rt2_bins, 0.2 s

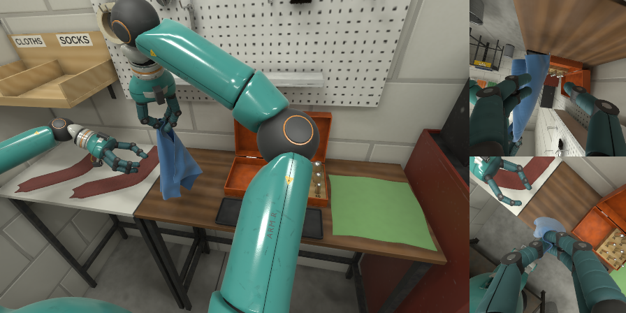R 504 -8 323, 27 18 -94, 64 -77 4, 0, tips 0 -5 146, 12 3 147, -12 4 147. L 567 147 153, 3 -88 -47, 99 10 -13, 50, tips 0 34 146, 12 -33 147, -12 -33 147. Base. Camera 45 -280 596, 78 18 -61, 17 -98 -7

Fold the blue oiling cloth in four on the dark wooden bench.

0 130 127 131 119 123 141 255 128 128 128 128 128 128 128 128 128 123 127 126 117 118 108 153 128 128 128 128 128 128 128 128 128 128 128 128
